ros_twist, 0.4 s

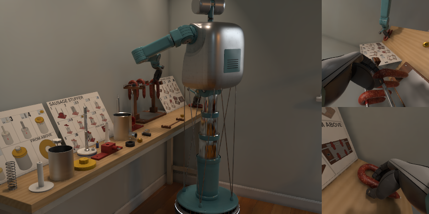R 495 -399 819, 36 12 -93, 31 -95 0, 37, tips 15 21 124, 21 74 126, 5 73 125. L 447 104 1090, 33 9 -94, -36 93 -3, 20, tips 16 -29 124, 21 -64 125, 5 -65 125. Base. Camera -1378 1735 1376, 72 -67 -20, -68 -73 0

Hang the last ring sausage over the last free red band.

right_twist: {linear: {x: 0.000, y: 0.000, z: 0.000}, angular: {x: 0.00, y: 0.00, z: 0.00}}
right_gripper: {position: 0.034}
right_thumb: {thumb_x: 0.000, thumb_y: 0.006, thumb_z: 0.000}
right_index: {index_x: 0.000, index_y: -0.010, index_z: 0.000}
right_middle: {middle_x: 0.000, middle_y: -0.007, middle_z: 0.000}
left_twist: {linear: {x: 0.000, y: 0.000, z: -0.002}, angular: {x: 0.00, y: 0.00, z: 0.00}}
left_gripper: {position: 0.005}
left_thumb: {thumb_x: 0.000, thumb_y: 0.008, thumb_z: 0.005}
left_index: {index_x: -0.001, index_y: -0.008, index_z: 0.002}
left_middle: {middle_x: 0.000, middle_y: -0.006, middle_z: 0.002}
cmd_vel: {linear: {x: 0.000, y: 0.000}, angular: {z: 0.000}}
